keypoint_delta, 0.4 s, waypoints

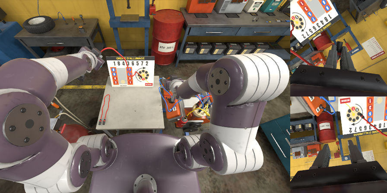R 143 515 458, -10 55 83, -99 0 -11, 50. L -243 358 475, -11 51 85, -72 -63 28, 15. Base. Head 0 57. Camera 1745, 0 84 54, 100 0 0

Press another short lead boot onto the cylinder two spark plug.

R500500499501499500501499500 L505456501514463515491449527 B500500500
